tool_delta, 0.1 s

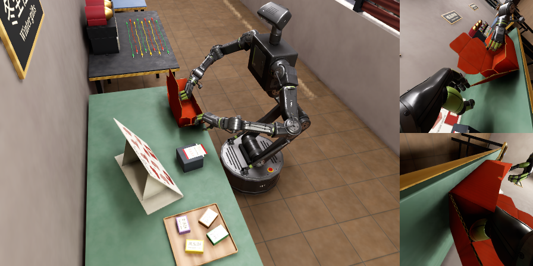R -119 1151 1558, -89 41 -20, 28 16 -95, 0, tips 15 39 124, 21 52 126, 4 51 124, -12 48 121, -28 49 110. L 42 1059 1189, -54 83 16, 59 51 -62, 30, tips 15 -24 124, 21 -69 125, 4 -69 125, -13 -70 122, -28 -72 109. Base. Camera 1198, 2 68 73, 100 -3 0

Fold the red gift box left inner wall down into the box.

R508500504501500499500t505536480i498474486m500499500r500497499l500500500 L510526545505501515500t500500500i500500500m500500500 B500500500
